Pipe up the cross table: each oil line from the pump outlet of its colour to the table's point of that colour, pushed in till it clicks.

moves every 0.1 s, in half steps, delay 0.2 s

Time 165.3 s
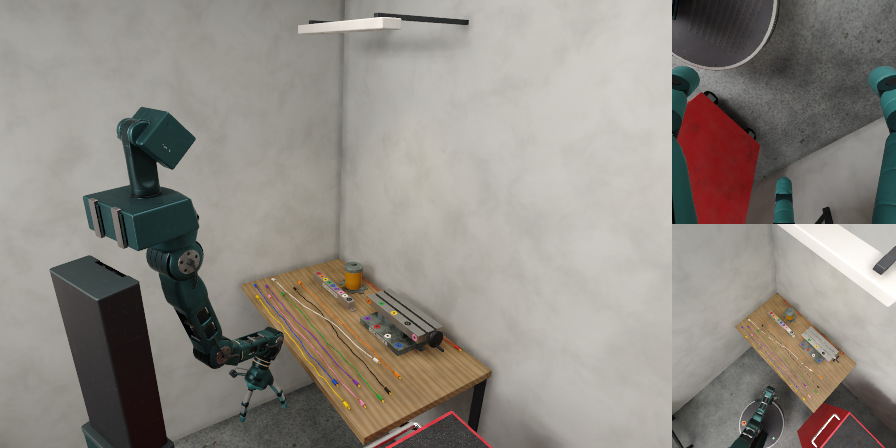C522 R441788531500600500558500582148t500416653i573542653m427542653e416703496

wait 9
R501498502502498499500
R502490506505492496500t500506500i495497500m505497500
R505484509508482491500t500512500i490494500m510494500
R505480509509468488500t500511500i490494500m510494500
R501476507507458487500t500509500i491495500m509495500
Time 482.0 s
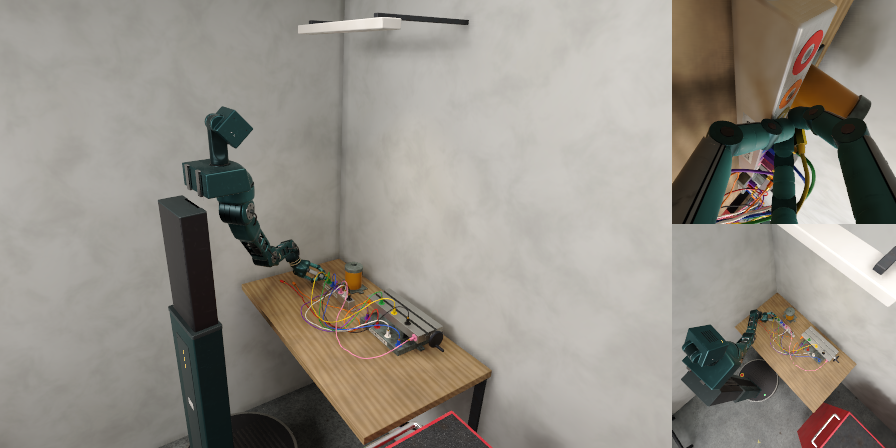C522 R490762711589546503546411500001t500501647i511507654m489506654e430702649

Rt500477510i498499499
Rt500476510m502499499
Rt500475510i498499499
R500516500t500474509
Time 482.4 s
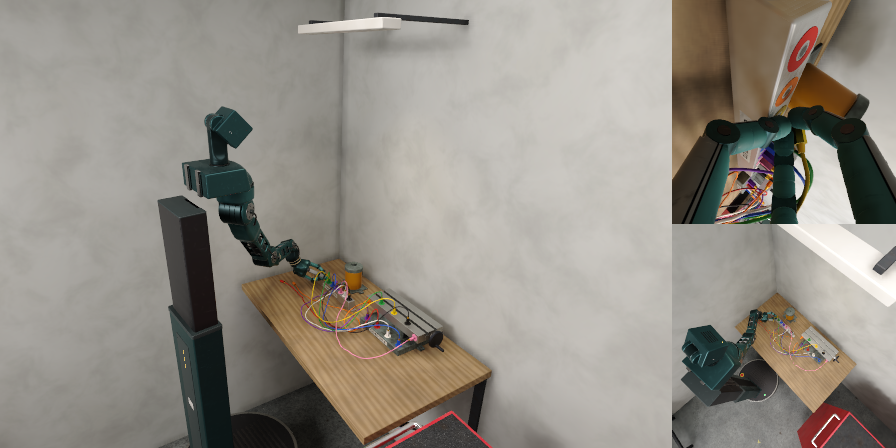C522 R491761711589545503545411500002t500497649i511506654m489506653e430702649

Rt500473509
R497512500t500471509
R492492499t500471509
R490484500498502504500t500472509
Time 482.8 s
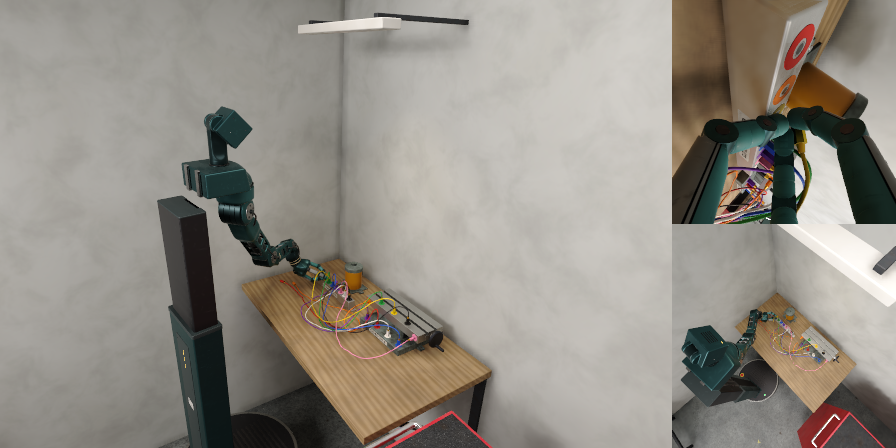C522 R491760711589545503545411500003t500493650i510506653m490506653e430702649

R493492501t500477507
Rt500484505
Rt500488503
Rt500491502
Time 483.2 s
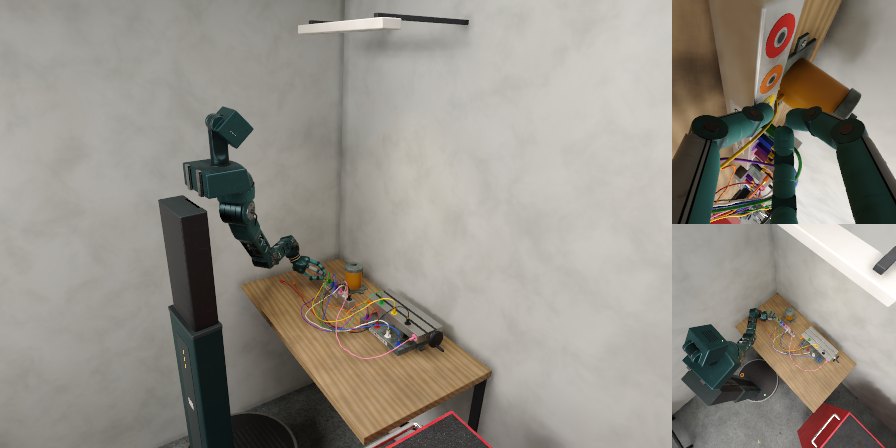C522 R490757711589546502546411500012t500479656i509505653m491505652e429703648

R501502502500500500500t500494502
R501500502t500496502
Rt500498501
Rt500502500
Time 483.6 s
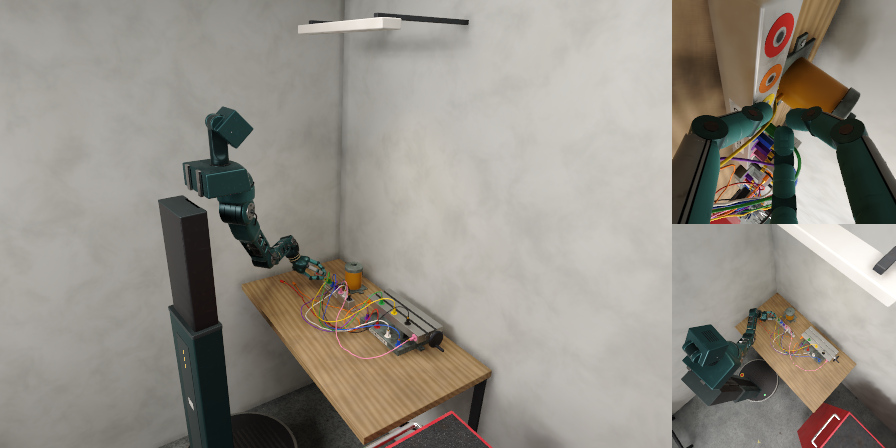C522 R490756711589546502546411500012t500478657i509505653m491505652e429703647

Rt500504499
R500492500501502502500t500500498i503502500m497502500
R499468498505506503500t500498497i507504500m493504500
R496452495509514505500t500499497i507504500m493504500
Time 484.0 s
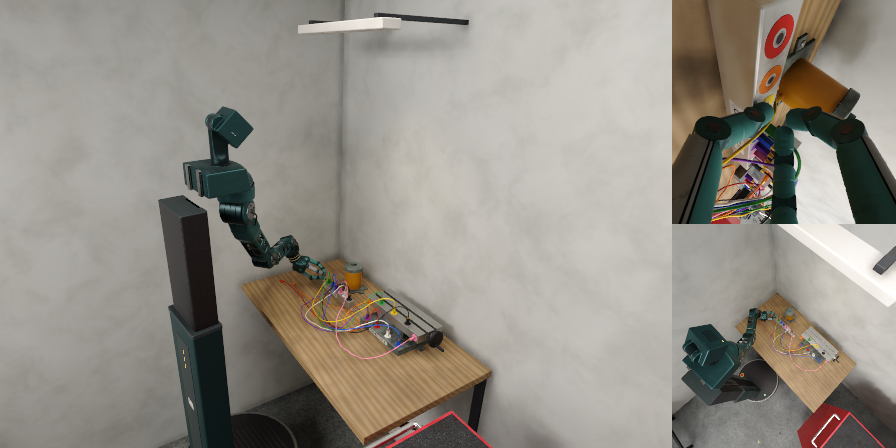C522 R490756711588547502547412500011t500481656i510506653m490506652e429703647

R493460488519524511500
R490474485524532514500t500501499
R490484485527534515500
R490488485527534515500
